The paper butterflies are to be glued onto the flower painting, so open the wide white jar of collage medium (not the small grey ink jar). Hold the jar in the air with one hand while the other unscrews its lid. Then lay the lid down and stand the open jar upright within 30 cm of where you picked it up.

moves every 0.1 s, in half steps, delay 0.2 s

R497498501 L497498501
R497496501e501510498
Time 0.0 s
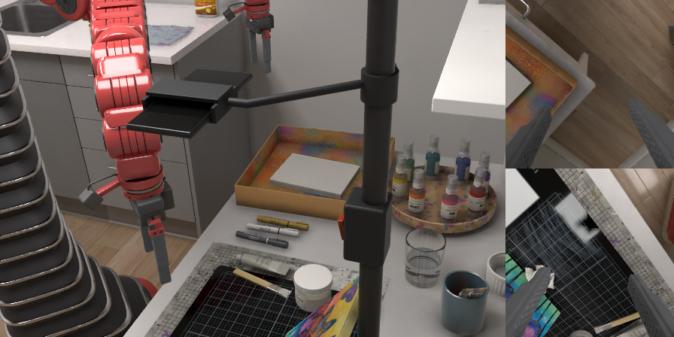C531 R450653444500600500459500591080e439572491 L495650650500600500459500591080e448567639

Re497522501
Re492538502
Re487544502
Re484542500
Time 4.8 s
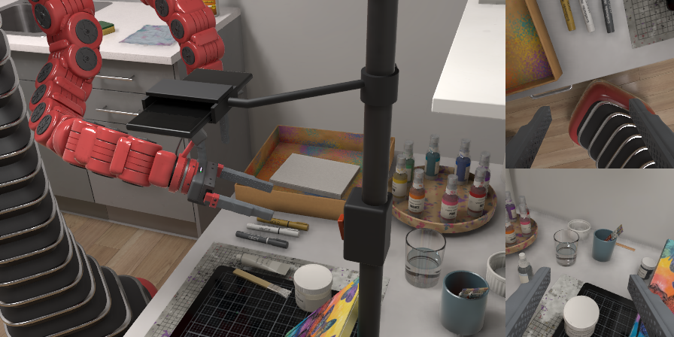C531 R499645475592538497497500400080e398624510 L466662553500600501445501417080e435567583

R497498501
hold
hold
hold
R496496502 L496496500
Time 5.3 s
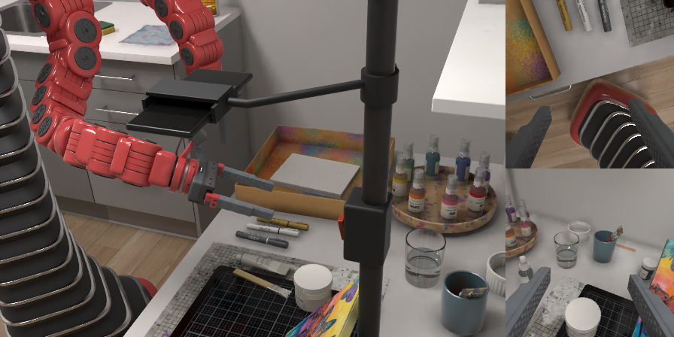C531 R499645475593538497497500400080e398624510 L466662553500600500444500417080e435567584

R495494501 L495494501
hold
R495494501
hold
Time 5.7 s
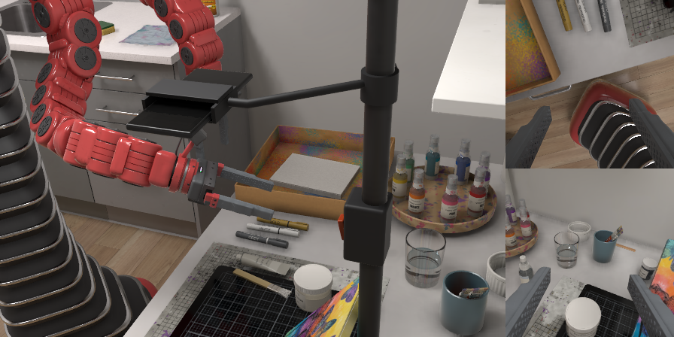C531 R498645475593538497497500400080e398624510 L466661553500600500444500417080e435567583

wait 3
R499498502
R497500501
R497504501e503506499 Le500504500
R497506501e501510498
R497508501e501512498
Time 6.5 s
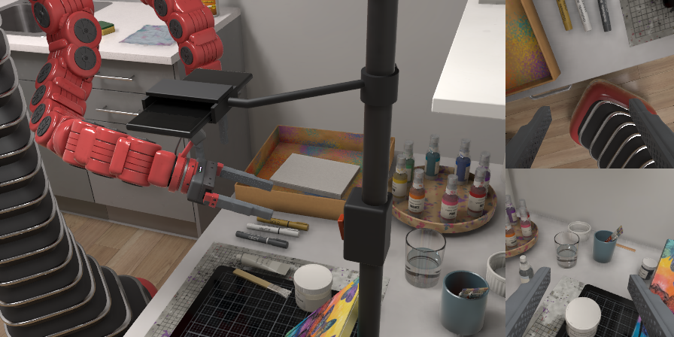C531 R498645475593538497497500400080e398624511 L465661553500600500444500417080e435566584

R497510501e503514499 Le500504500
R497514501e503518499 Le500504500
R496518502e503522499 Le500504500
R496520502e503524499 Le500506500
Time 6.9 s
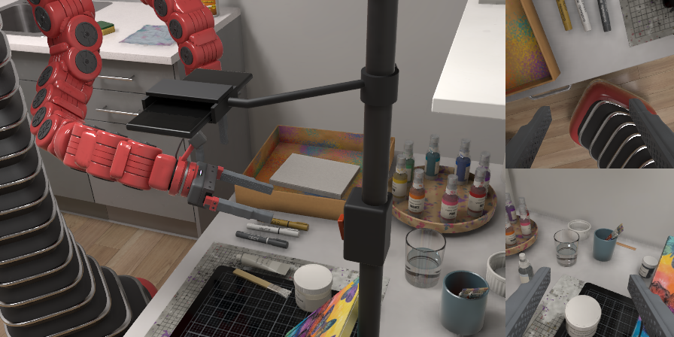C531 R498647475593538497497500400080e398626510 L465662553500600500444500417080e435566583

R497522501e503526499 Le500506500
R497524501e503528499 L497496501e500506500
R497526501e503530499 Le500508500
R499528502e503532499 L497496501e498508499
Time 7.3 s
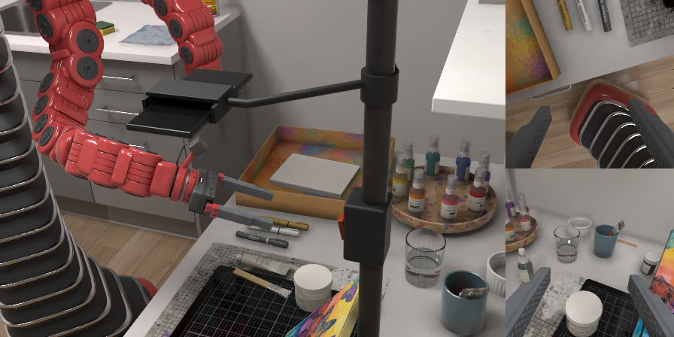C531 R498652475593538497497500400080e398630510 L465661553500600500444500417080e435566583

R499530502e503534499 Le498508499
R497532501e503536499 L497496501500502500500e498508499
R497534501e503538499 Le498510499
R497536501e501538498 Le499512502
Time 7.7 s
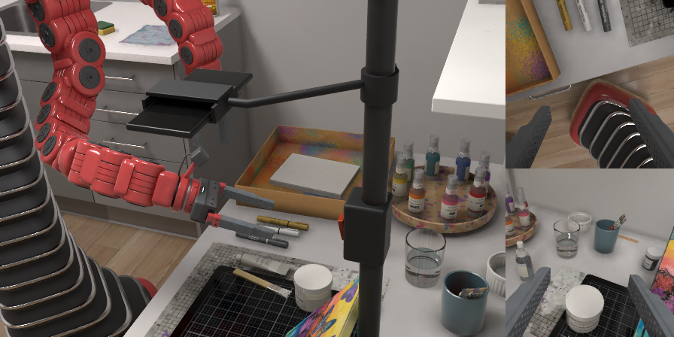C531 R498657475593538497497500400080e398636510 L466661553500600500444500417080e434566583

R497536501e501540498 Le499514502
R497536501e501540498 Le498514503
R497538501e501542498 L500494500e500518507
R497538501e503542499 Le502528515
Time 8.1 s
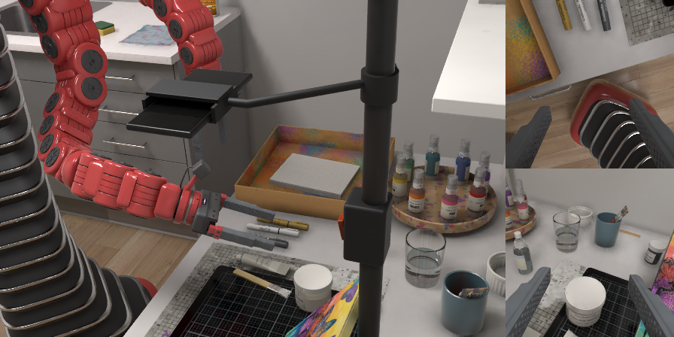C531 R498663475593538497497500400080e398642510 L465662554500600500444500417080e434567584

R499540502e503542499 Le502536520
R497538501e501542498 L496500502e504540521
R498540503e501542498 Le503540518
R497538501e500542500 Le504538516
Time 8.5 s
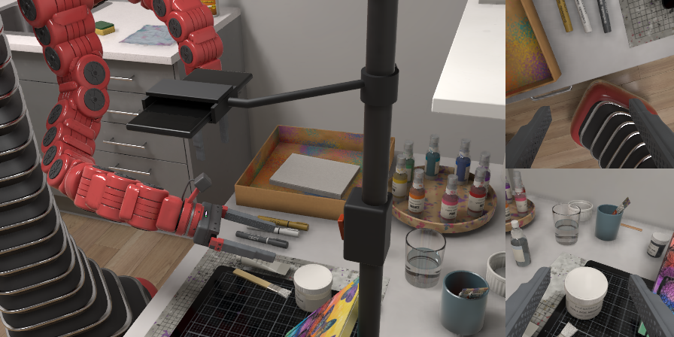C531 R498671475593538497497500400080e398649510 L466661554500600500444501417080e434571586

R497538501e503542499 Le504538516
R497538501e503542499 Le505536515
R497536501e503540499 L497498501e504536512
R497536501e503540499 Le504534509
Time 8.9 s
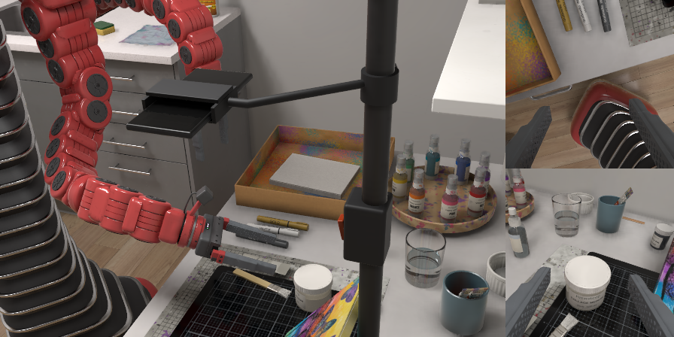C531 R498677475593538497497500400080e398656510 L466661553501600500444500417080e434576589

R497534501e503538499 Le505532508
R497534501e503536499 Le503530507
R497532501e501534498 Le503528507
R499530502e501534498 Le502528504
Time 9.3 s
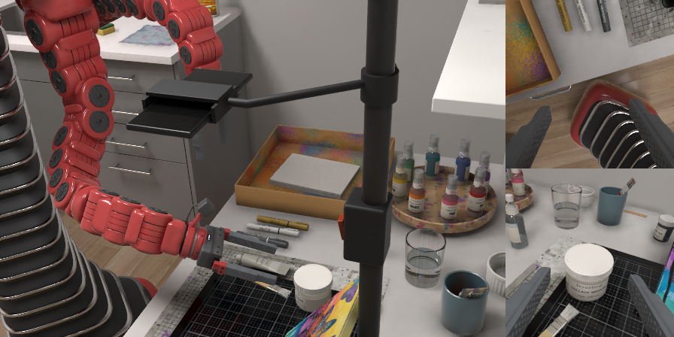C531 R498684475593538497497500400080e398663511 L466661553500600500444500417080e434581590

R497526501e503532499 Le503526502
R497524501e503528499 Le502524501
R497524501e501526498 L496498502e502520501
R499522502e503524499 Le502518501
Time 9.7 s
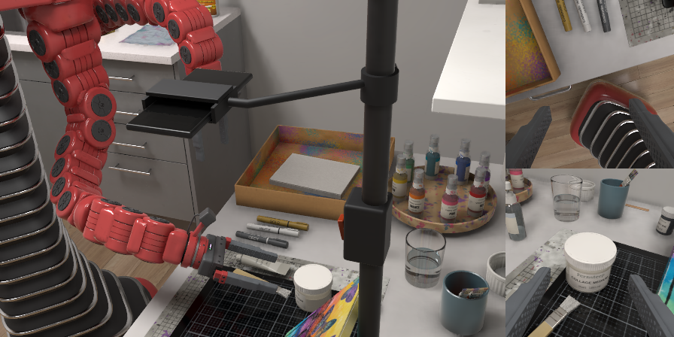C531 R498689475593538497497500400080e398668510 L466661553500600500444500417080e434584591

R499518502e503522499 Le503518499
R497514501e503518499 Le503516499
R497514501e500516500 Le501514498
R497510501
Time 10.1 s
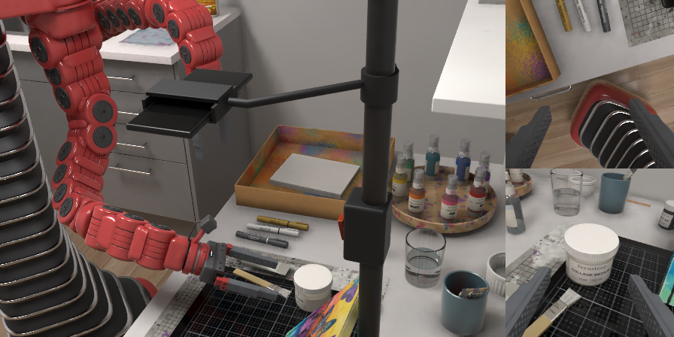C531 R498692475593538497497500400080e398671510 L466661553500600500444500417080e434587592

R497508501
R497504501e503508499 Le501508498
hold
hold
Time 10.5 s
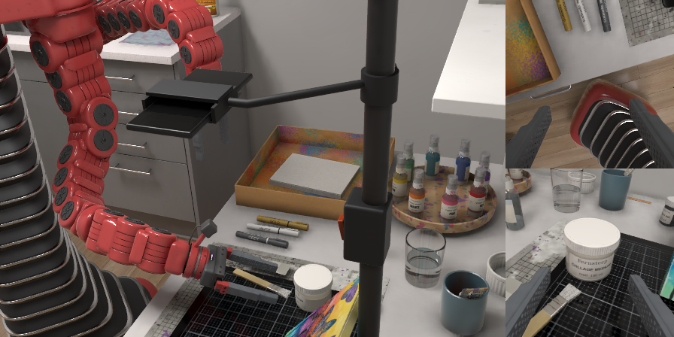C531 R498694475593538497497500400080e398673510 L466661553500600500444500417080e434588592

L497498501
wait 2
R506500501
R518502501
R536508499
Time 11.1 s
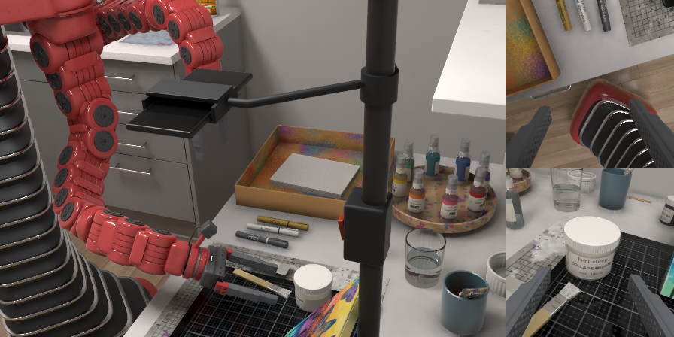C531 R498695475593538497497500400080e398673510 L465662553500600500444500417080e434588592

R553514497
R569520498
R578524498
R574524501
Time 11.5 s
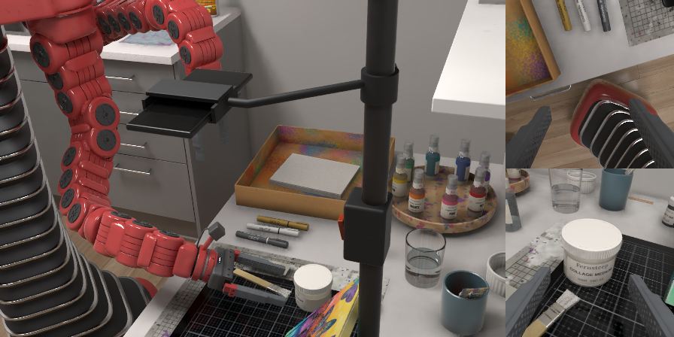C531 R505696474593537497497500400080e406674510 L465661553500600500444500417080e434588592

R563520501
R546516502
R531510500
R519502500
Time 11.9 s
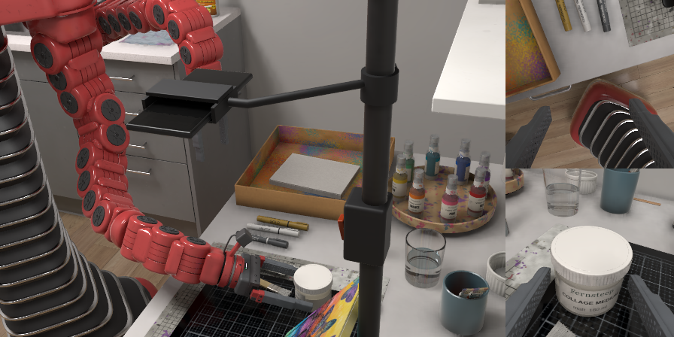C531 R517701474593537498498500400080e418675510 L466662553500600500444500417080e434588592

hold
hold
hold
hold
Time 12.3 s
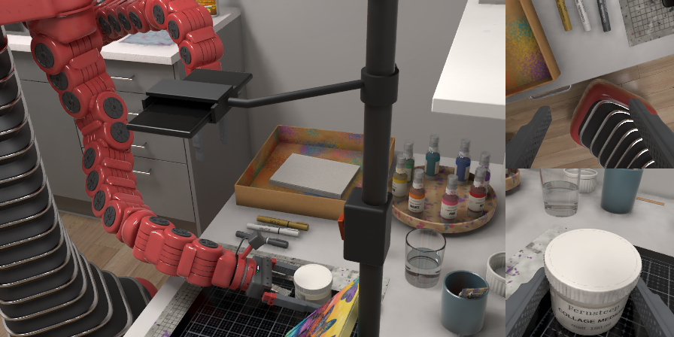C531 R520702474593538497497500400080e421675511 L466662553500600500444500417080e434588592

R497498501501500498460
R497496501501500498460
R497496501500500500460
R497496501500500500460
R497496501500500500490
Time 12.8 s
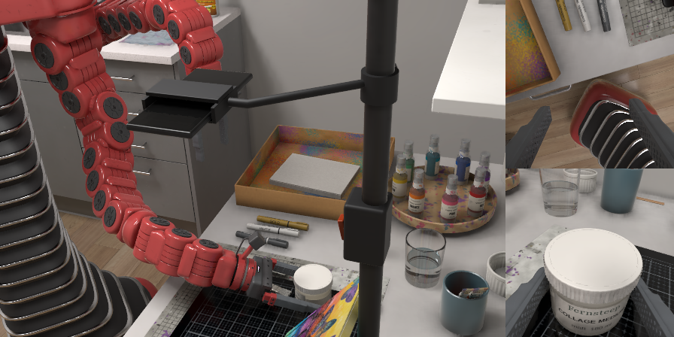C531 R520702474593537497497500400071e421675511 L466662553500600500444500417080e434588592

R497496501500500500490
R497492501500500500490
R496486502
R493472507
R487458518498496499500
